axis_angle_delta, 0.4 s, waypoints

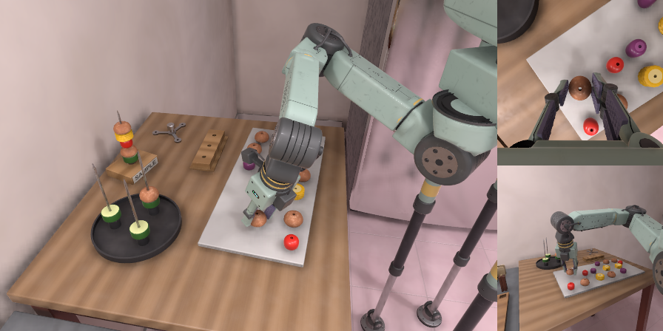R 628 -20 66, 19 -32 -93, -86 -51 0, 40. Base. Camera 730 498 613, -13 -77 -62, -98 18 -2

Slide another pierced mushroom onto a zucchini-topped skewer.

position: 13.3 -1.3 10.2; rotation: -0.01 0.00 1.00 15.4; gripper: 3.9
